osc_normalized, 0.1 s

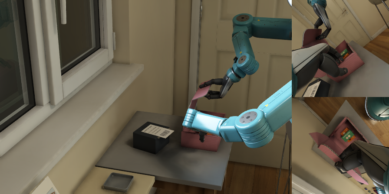R 502 -62 215, 99 0 -15, -15 0 -99, 0, tips 15 37 124, 18 50 125, 4 50 125. L 467 92 77, 1 -35 -94, 0 94 -35, 28, tips 15 -25 124, 21 -68 125, 4 -69 125. Base. Camera 254 1615 890, 26 -88 -39, -96 -28 0

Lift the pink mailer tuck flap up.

[0.001, 0.002, -0.018, 0.009, -0.183, 0.001, 1.00, 0.000, 0.000, 0.000, 0.000, 0.000, 0.000, 0.000, 0.000, 0.000, 0.000, 0.000, 0.000, 0.000, 0.000, 0.000, 0.43, 0.000, 0.000, 0.000, 0.000, 0.000, 0.000, 0.000, 0.000, 0.000, 0.000, 0.000, 0.000]
